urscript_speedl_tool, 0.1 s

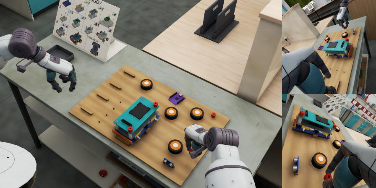R 197 1067 709, -2 100 3, -34 -3 94, 6, tips 21 37 153, 25 71 155, 9 55 79. L -315 922 913, 0 100 -1, -99 0 -11, 13, tips 22 -34 153, 23 -81 155, 9 -55 93. Base. Camera 1905, 0 72 69, 100 0 0

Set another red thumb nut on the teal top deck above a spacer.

speedl(in_tool([0.096, 0.092, -0.116, 0.00, 0.01, -0.17]), a=5) # right
rq_move(255) # right
set_thumb([0.000, 0.000, 0.000]) # right
set_index([0.000, 0.000, 0.000]) # right
set_middle([0.000, 0.000, 0.000]) # right
speedl(in_tool([0.000, 0.000, 0.000, 0.00, 0.00, 0.00]), a=5) # left
rq_move(226) # left
set_thumb([0.000, 0.000, 0.000]) # left
set_index([0.000, 0.000, 0.000]) # left
set_middle([0.000, 0.000, 0.000]) # left
set_base([0.000, 0.000, 0.00])
